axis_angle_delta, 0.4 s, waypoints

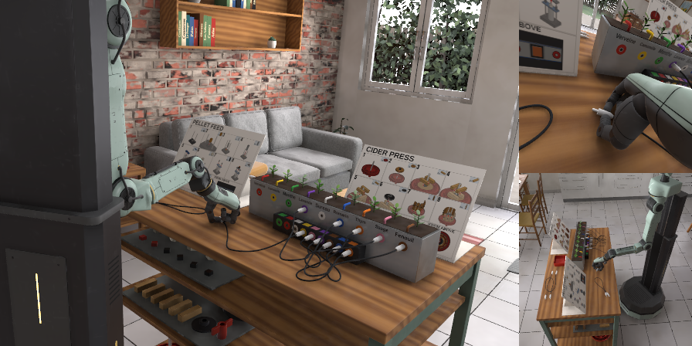R 555 -167 847, 21 11 -97, 45 -89 0, 0, tips 22 42 128, 25 67 130, 8 53 80, -13 49 72. Base. Camera -909 -567 1468, 94 18 -28, 20 -98 5

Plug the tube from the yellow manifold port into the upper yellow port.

position: 0.1 -0.6 2.3; rotation: -0.12 0.00 -0.99 2.8; gripper: 0.0; thumb: 0.2 1.5 -0.7; index: 0.2 -1.3 -0.7; middle: 0.0 0.1 -0.5; ring: 0.0 0.1 -0.4
base: 0.0 0.0 0.0
